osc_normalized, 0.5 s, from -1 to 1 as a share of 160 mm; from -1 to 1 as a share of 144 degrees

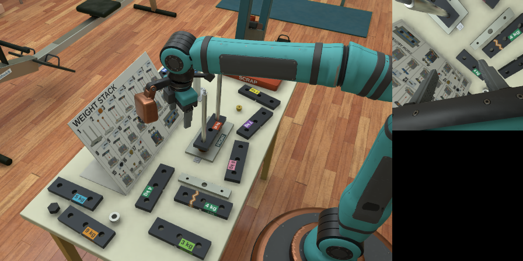R 424 426 248, 9 2 -100, -97 -21 -9, 74. Base. Camera -282 629 914, 67 -24 -71, -34 -94 0

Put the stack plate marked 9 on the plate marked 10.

[-0.252, 0.735, -0.330, 0.001, 0.016, -0.147, -0.35, 0.000, 0.000, 0.000]
